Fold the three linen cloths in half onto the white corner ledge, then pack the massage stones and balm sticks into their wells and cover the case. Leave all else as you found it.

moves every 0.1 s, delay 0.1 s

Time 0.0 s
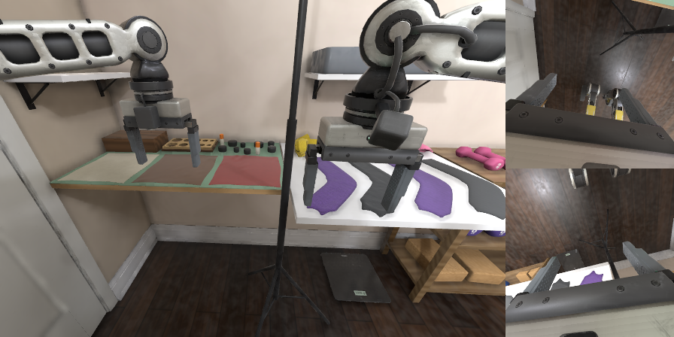C528 R536544310500600500401500511110e597501275 L454542342500600500599500489110e407499289 E506528

hold
E510498
E535491
E568483
E599476
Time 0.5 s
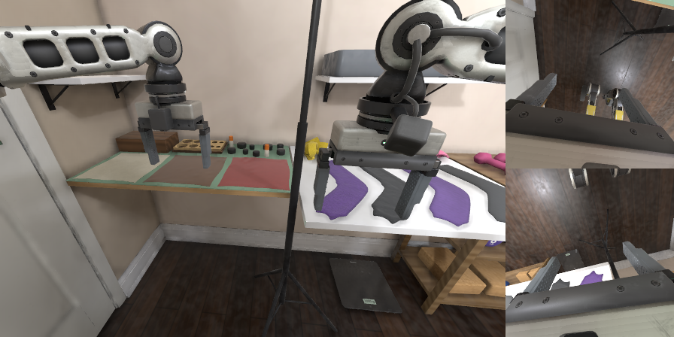C526 R546545305500600500403500523110e603502262 L469543347500600500597500477110e415499300 E513526

E617471
E618471
E600475
E567484
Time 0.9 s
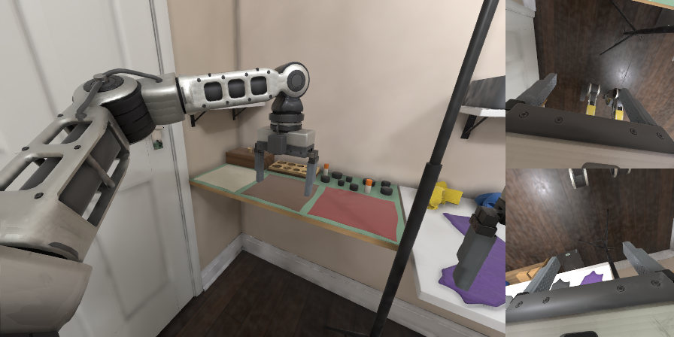C519 R577548273500600500425500566110e607505208 L529546346500600500575500434110e460502330 E542519

hold
hold
hold
hold
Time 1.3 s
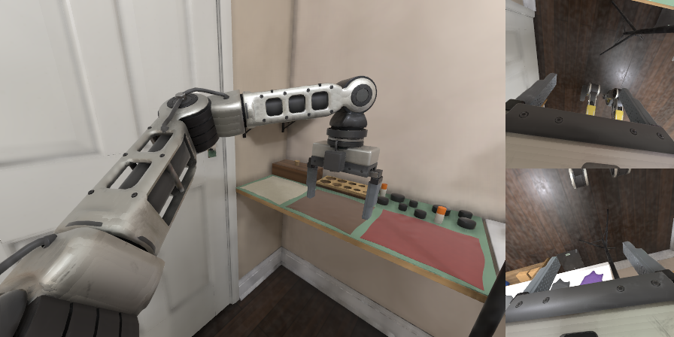C517 R582549263500600500434500575110e604505195 L544547341500600500566500425110e473503334 E549517

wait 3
E496511
E486536
E473569
E461601
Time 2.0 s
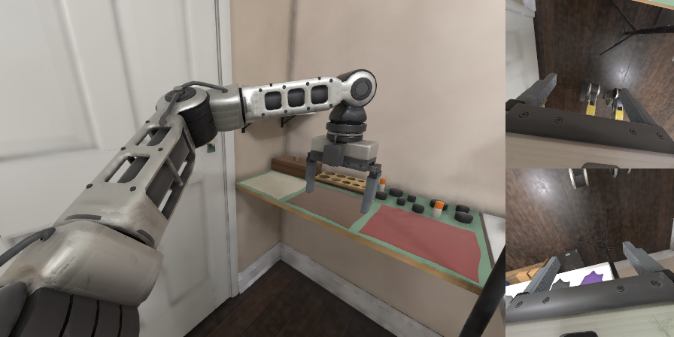C522 R581547266500600500431500573110e605503199 L540545343500600500569500427110e469501334 E547522

E452623
E449631
E452624
E461601
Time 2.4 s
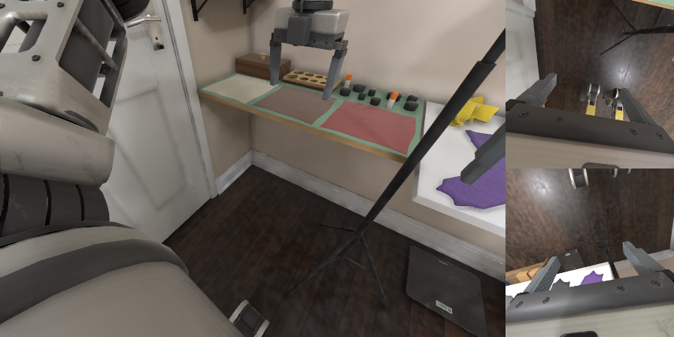C552 R572536288500600500418500558110e608492227 L516533355500600500582500442110e448490332 E535552

E474566
hold
hold
hold
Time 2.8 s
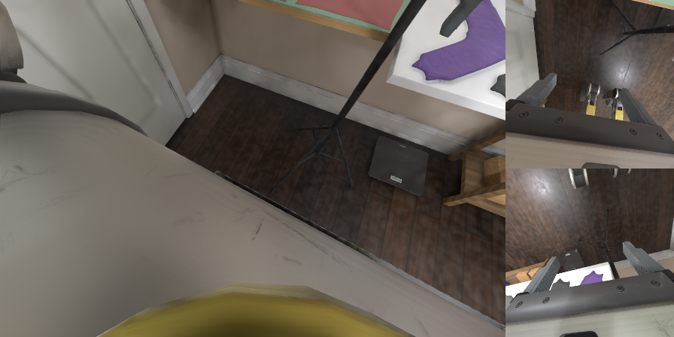C568 R565531301500600500412500548110e608488245 L502529362500600500588500452110e437485331 E529568

hold
hold
hold
R500500500500504500500
R500500500500509500500
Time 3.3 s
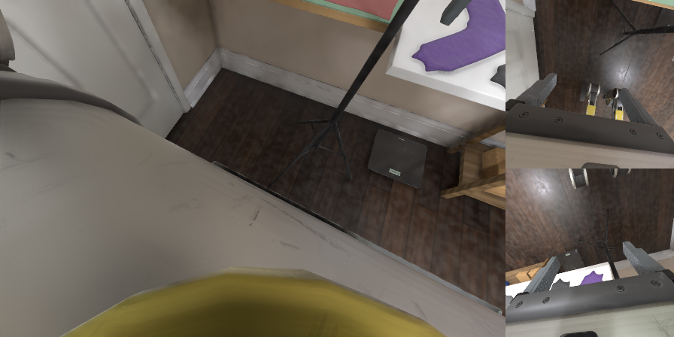C569 R565531302500600500413500550110e608488245 L501529362500600500588500452110e437485331 E529569

R501499500500513500500
R501499500500517500500
R501500500500518500500
R501500500500518500500
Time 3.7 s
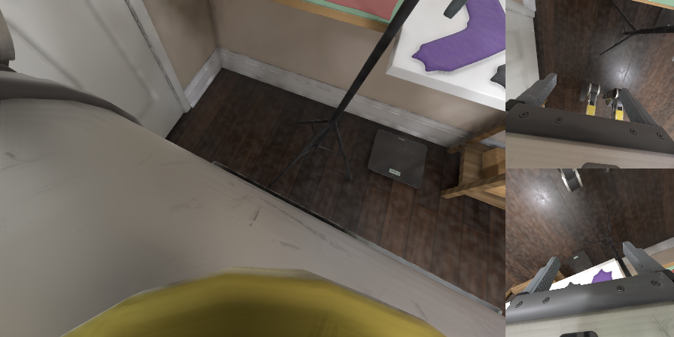C569 R565531302500600500430500571110e608487245 L501529362500600500588500452110e437485331 E529569

R501499501500519500500
R501499501500519500500
R500499500500518500500e498493497
R500499500500518500500
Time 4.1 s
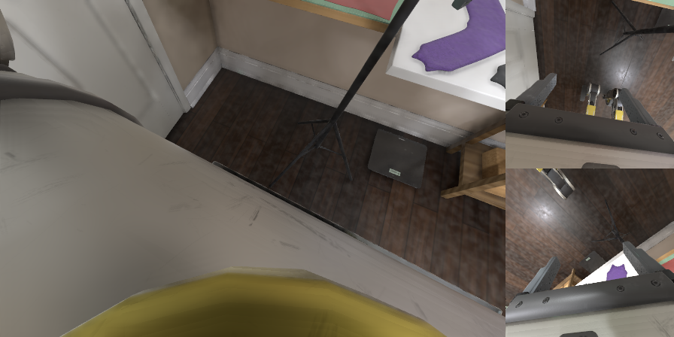C569 R565531302500600500450500586110e607485244 L501529362500600500588500452110e437485331 E529569

R501499500500519500500
R501500500500519500500
R501499500500518500500
R501499500500518500500
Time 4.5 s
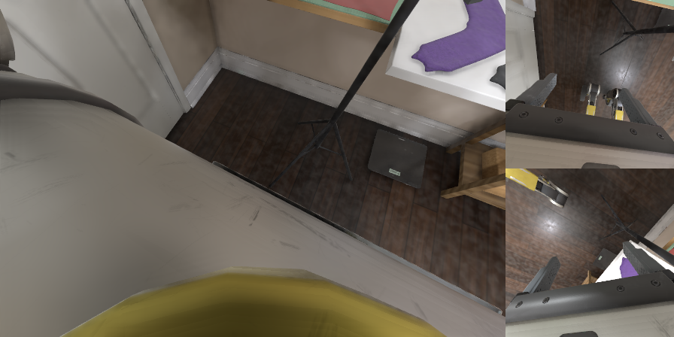C569 R566531302500600500476500597110e607484243 L501529362500600500588500452110e437486331 E529569

R501499501500519500500
R500500501500519500500e497494497
R500500500500518500500
R501499500500518500500
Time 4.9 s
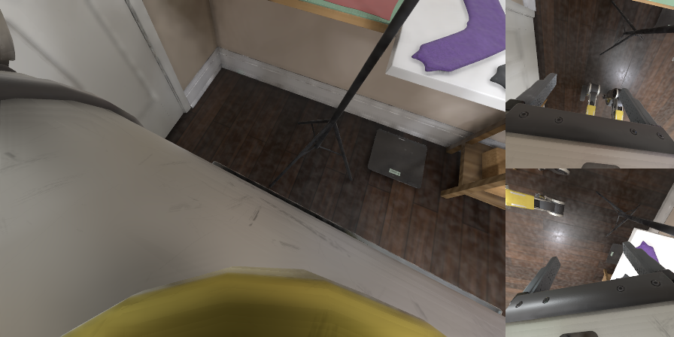C569 R566530302500600500505500600110e606481242 L501529362500600500588500452110e437485331 E529569

R501499500500518500500
R501500500500518500500
R500499500500519500500
R501499500500519500500
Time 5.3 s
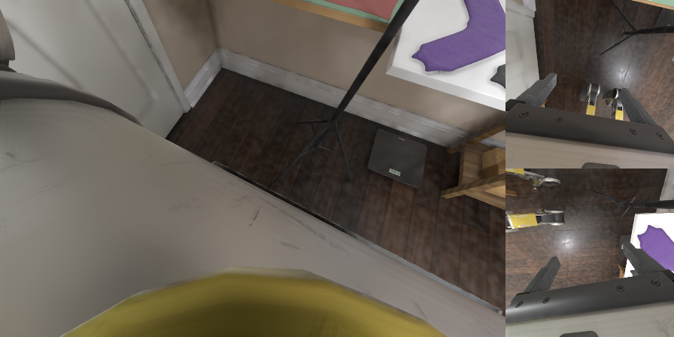C569 R566530302500600500533500594110e605480242 L501529362500600500588500452110e437485331 E529569

R501500501500518500500
R501500501500518500500e496493497
R500499500500518500500
R500499500500518500500
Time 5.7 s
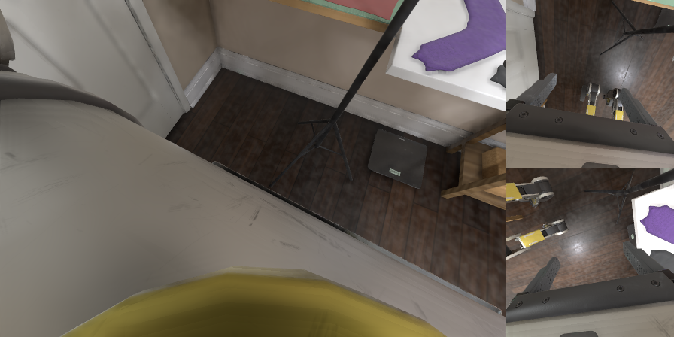C569 R567530302500600500558500582110e604477241 L501529362500600500588500452110e437485331 E529569

R501500500500519500500
R501499500500519500500
R501499500500518500500
R501499500500518500500
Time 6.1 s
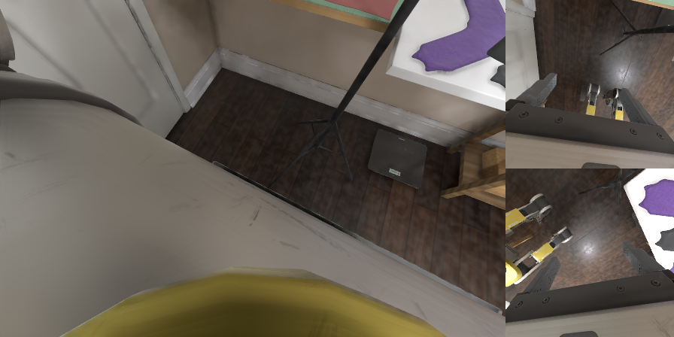C569 R567529302500600500581500559110e603476240 L501529362500600500588500452110e437485331 E529569

R501499500500519500500
R501499501500519500500
R501500501500518500500
R501500500500518500500e495493497
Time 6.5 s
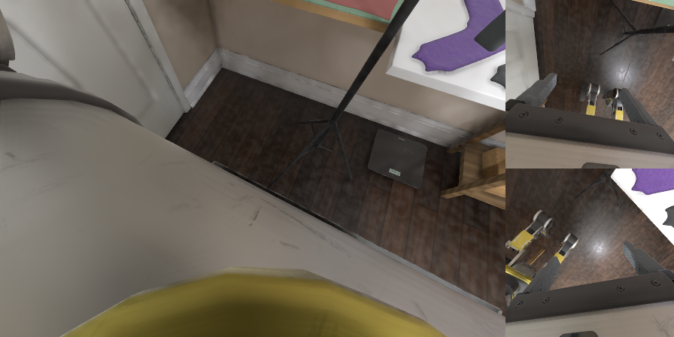C569 R567529303500600500594501534110e602475239 L501529362500600500588500452110e437485331 E529569

R500499500500518500500
R500499500500518499500
R501500500500518500500
R501499500500519500500
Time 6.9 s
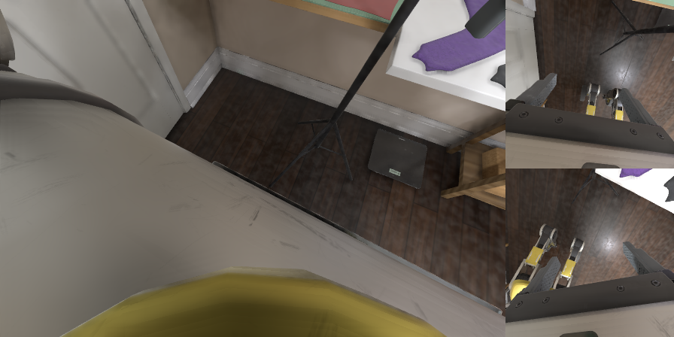C569 R568529303500600500600500510110e600472238 L501529362500600500588500452110e437485331 E529569

R501499500500519500500
R501500500500518500500
R501500500500518500500
R500499500500518500500
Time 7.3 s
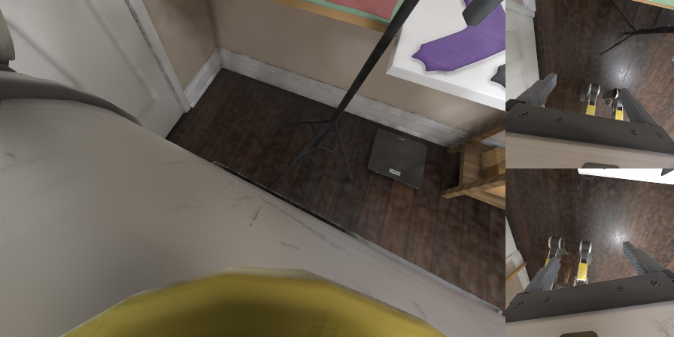C569 R568528303500600500598500478110e599470237 L501529362500600500588500452110e437485331 E529569

R501499501500519500500
R501499501500518500500e494493498
R500499500500514500500
R500500500500510500500
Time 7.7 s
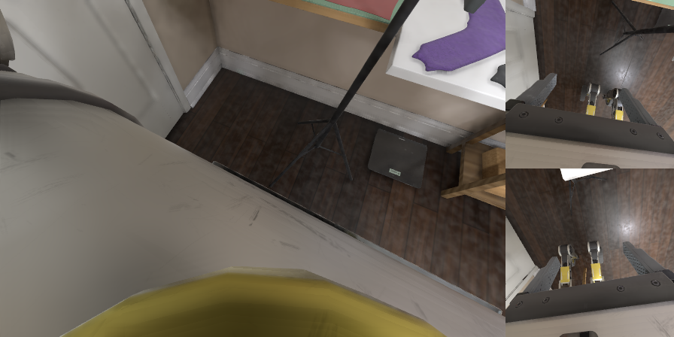C569 R568528303500600500590500457110e597468237 L501529362500600500588500452110e437485331 E529569

R501500500500505500500
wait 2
R500500500500500500500
hold
R500501500
Re500497501 L500501500e499498501
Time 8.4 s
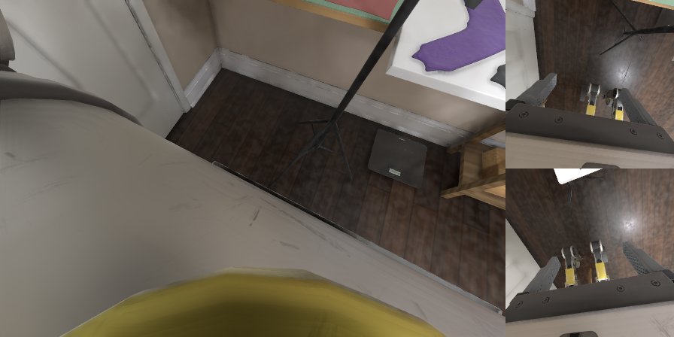C569 R568528303500600500588500452110e597468236 L501529362500600500588500452110e437485331 E529569

Re501494501 Le499496501
Re501492502 Le498494502
R500501500e502492502 Le498493502
Re503490503 Le498491502
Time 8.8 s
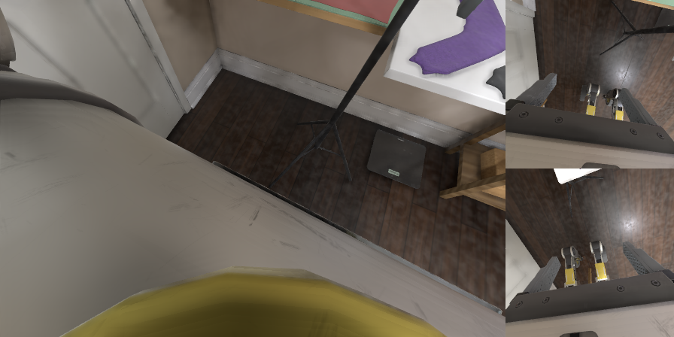C569 R568531303500600500588500452110e597468237 L501532362500600500588500452110e436486332 E529569

Re503489503 Le498490502
Re502487504 Le498489503
Re502486504 Le498489503
Re503486505 Le498488503
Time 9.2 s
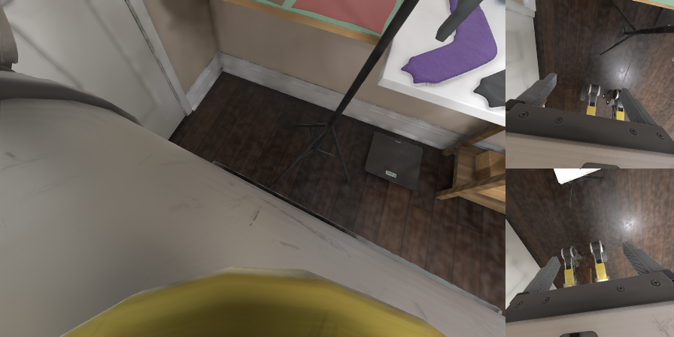C569 R568539303500600500588500452110e598469239 L501539362500600500588500452110e436489333 E529569

Re503486506 Le498487503
Re502485506 Le498487503
Re502485506 Le499487503
Re502485506 Le499487503
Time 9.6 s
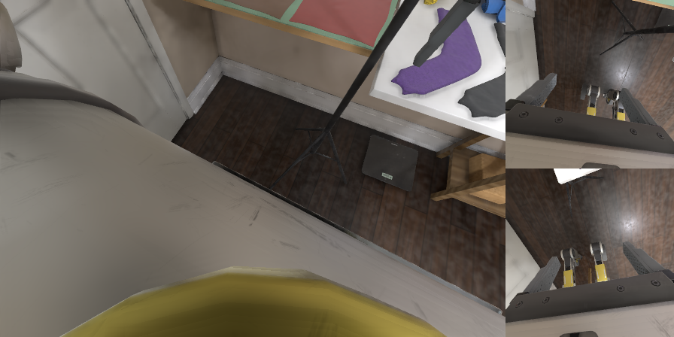C569 R568548303500600500588500452110e599472241 L501548362500600500588500452110e435492334 E529569

Re502485507 Le499487503
Re502485507 Le499487503
Re501485507 Le500486503
Re501486508 Le500486502
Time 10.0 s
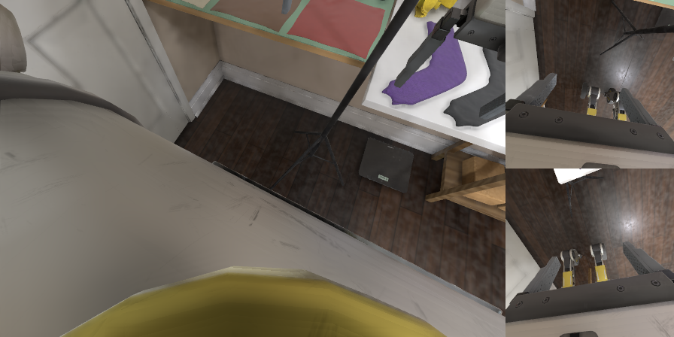C569 R568558303500600500588500452110e600475244 L501559362500600500588500452110e435496335 E529569

Re501487507 Le500488502
Re500489506 Le500490502
Re500491505 L500500500e501492502
R500499500e501493504 L500499500e500493501
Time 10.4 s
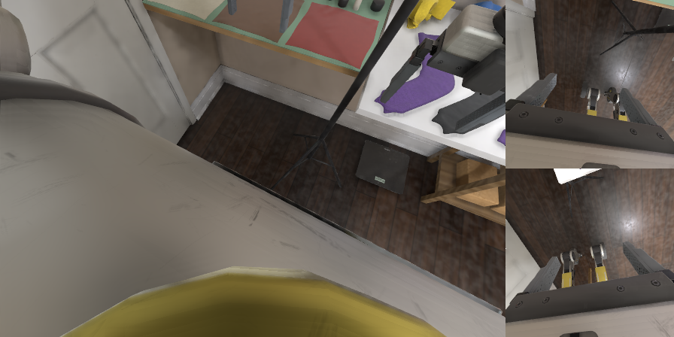C569 R568565303500600500588500452110e600478247 L501566362500600500588500452110e435499336 E529569

Re501494503 Le500494501
L500499500
Re500497502 Le500497500
hold
